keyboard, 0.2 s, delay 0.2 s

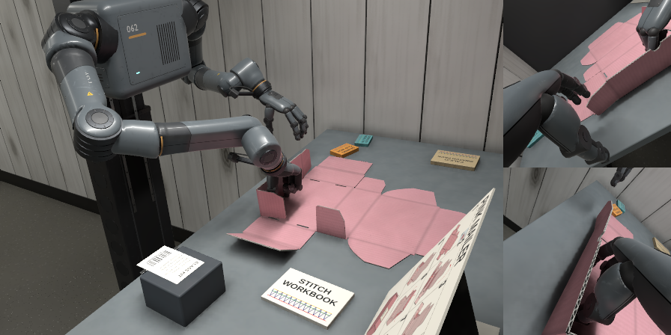R 34 608 1075, 1 100 0, 55 -1 84, 38, tips 17 8 124, 27 82 125, 6 44 75, -13 40 67. L 56 522 1314, 12 99 -10, -83 15 53, 83, tips 17 3 123, 28 -96 125, 6 -96 125, -17 -97 121. Base. Camera 627, -4 43 90, 100 8 0

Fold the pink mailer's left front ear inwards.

R> f1 x14 thumb -1 2 -1 index 0 1 0
